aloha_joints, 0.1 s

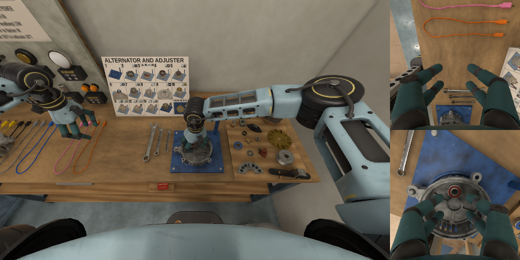R joints 91 15 -110 96 -93 70 -36, 423 2 51, 3 1 -100, 47 -88 1, 38, tips 19 -27 131, 19 27 131, -19 30 131, -19 -30 131. L joints 104 83 -104 106 -89 89 23, 425 417 158, 0 0 -100, 100 1 0, 44, tips 19 30 131, 19 -30 131, -19 -30 131, -19 30 131. Torso joints 741. Base. Head 0 54. Camera 126 2 579, 58 0 -81, 0 -100 0
[1.811, 1.450, -1.820, 1.846, -1.548, 1.550, 0.400, 0.39, 0.019, 0.030, 0.131, 0.019, -0.030, 0.131, -0.019, -0.030, 0.131, -0.019, 0.030, 0.131, 1.590, 0.260, -1.912, 1.676, -1.620, 1.218, -0.636, 0.34, 0.019, -0.027, 0.131, 0.019, 0.027, 0.131, -0.019, 0.030, 0.131, -0.019, -0.030, 0.131, 0.741, 0.000, 0.000, 0.000, 0.001, 0.950]

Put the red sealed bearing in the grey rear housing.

[1.811, 1.450, -1.820, 1.845, -1.548, 1.550, 0.400, 0.39, 0.019, 0.030, 0.131, 0.019, -0.030, 0.131, -0.019, -0.030, 0.131, -0.019, 0.030, 0.131, 1.586, 0.259, -1.915, 1.673, -1.623, 1.215, -0.635, 0.34, 0.019, -0.027, 0.131, 0.019, 0.027, 0.131, -0.019, 0.030, 0.131, -0.019, -0.030, 0.132, 0.741, 0.000, 0.000, 0.000, 0.000, 0.950]
